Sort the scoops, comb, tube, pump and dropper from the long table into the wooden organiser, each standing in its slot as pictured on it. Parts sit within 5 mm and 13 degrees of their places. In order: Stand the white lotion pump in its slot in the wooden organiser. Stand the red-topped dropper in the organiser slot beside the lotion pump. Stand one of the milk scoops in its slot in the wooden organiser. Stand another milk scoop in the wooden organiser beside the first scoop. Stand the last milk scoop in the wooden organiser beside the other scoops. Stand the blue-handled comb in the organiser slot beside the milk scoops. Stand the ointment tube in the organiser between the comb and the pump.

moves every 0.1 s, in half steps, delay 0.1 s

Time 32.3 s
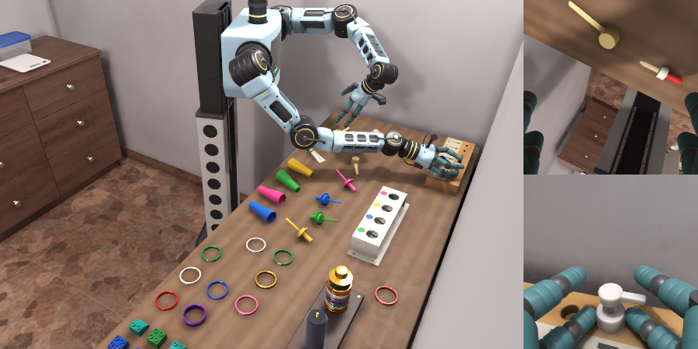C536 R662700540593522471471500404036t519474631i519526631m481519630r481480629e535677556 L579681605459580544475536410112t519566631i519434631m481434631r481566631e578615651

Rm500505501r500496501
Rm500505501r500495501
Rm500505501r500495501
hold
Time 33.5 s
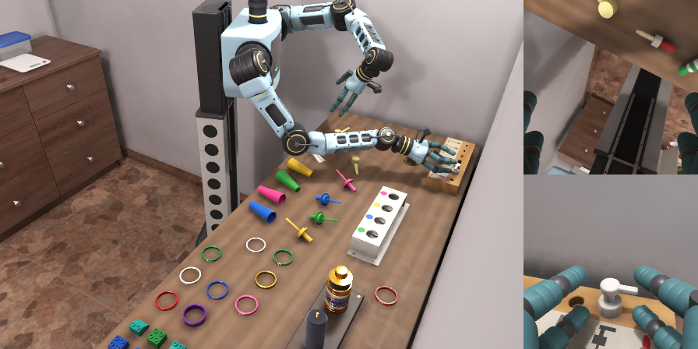C536 R655696542594522473472499404036t519474631i519526631m481526631r481474631e528682553 L571666601460581544475536410112t519566631i519434631m481434631r481566631e576609650

R409466565497460505500e419514406 L416396480
R399472576497452508500e417500392 L409400483
R392480583497448508500e421484386 L403404486
R386486582498448510500e425472388 L399410490
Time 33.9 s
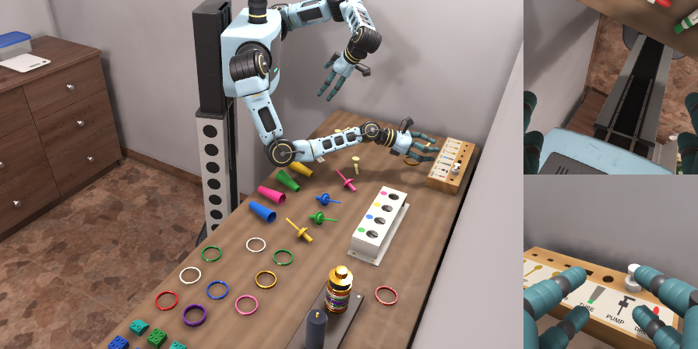C536 R640691552597525492493497400036t519474631i519526631m481526631r481474631e515685540 L557649597460581543475536410112t519566631i519434631m481434631r481566631e573600649

R383492582498448510500e430460394 L396416492e465452487
R379496580498448510500e437450399 L395424495
R378500579497448508500e442440405 L398432498
R376504577497448508500 L412446502
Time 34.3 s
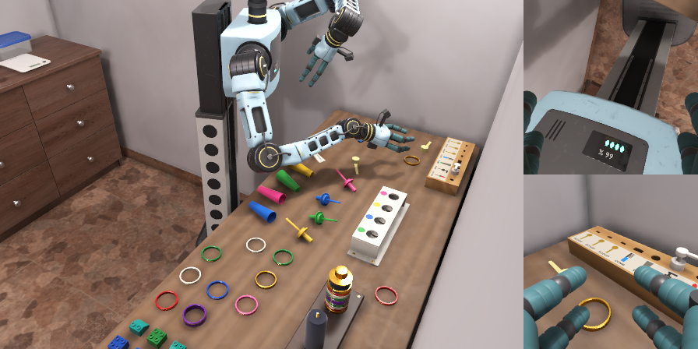C536 R621690566594530519521496402036t519474631i519526631m481526631r481474631e503680523 L541636595460581544475536410112t519566631i519434631m481434631r481566631e567592648

R375506576497448508500 L427458504
R374512574498450510500 L453474504
R373514570498450510500
R373518567499450508500 L490496503
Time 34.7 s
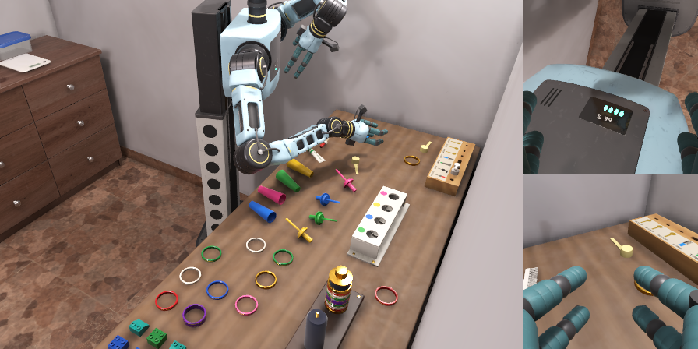C536 R601691578583534543547496412036t519474631i519526631m481526631r481474631e494670511 L530629595460581544475536410112t519566631i519434631m481434631r481566631e564587646

R373520564499452508500
R371524561499452508500
R371526558498454507500
R377530553498456507500
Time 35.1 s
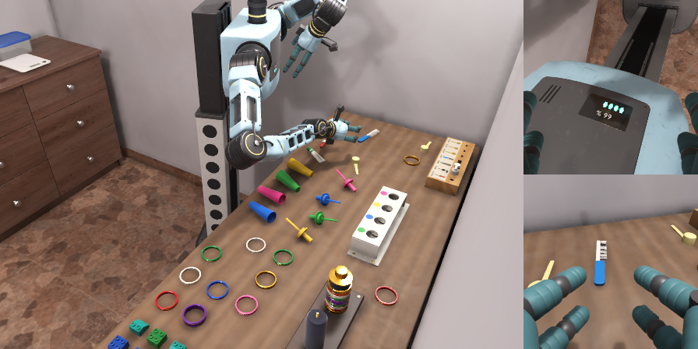C536 R579694589567538563569498428036t519474631i519526631m481526631r481474631e489659502 L529629595459580544475536410112t519566631i519434631m481434631r481566631e563587646

R389530548498460507500
R409528539497466505500
R430522529498474504500
R456514517
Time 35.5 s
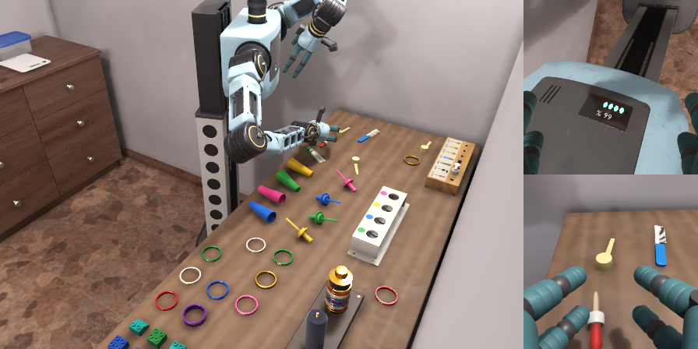C536 R562699596552541575583499444036t519474631i519526631m481526631r481474631e489651498 L529629595459580544475536410112t519566631i519434631m481434631r481566631e564587646

hold
hold
R497500505498498501500
R498500504
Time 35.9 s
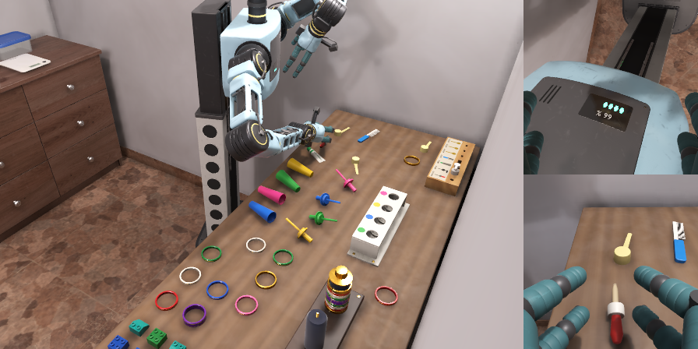C536 R558701597548542577585500448036t519474631i519526631m481526631r481474631e491649497 L529629595459580544475536410112t519566631i519434631m481434631r481566631e564587646

hold
hold
R497518505
R497534508
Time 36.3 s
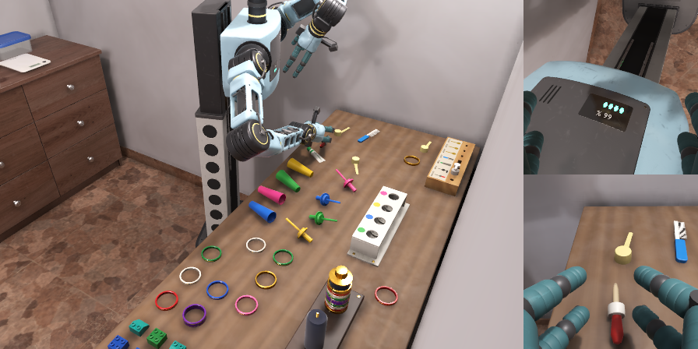C536 R558701597547542577585500448036t519474631i519526631m481526631r481474631e491649497 L529629595459580544475536410112t519566631i519434631m481434631r481566631e564587646

R498548507
R498550504
R498542504
R497528503
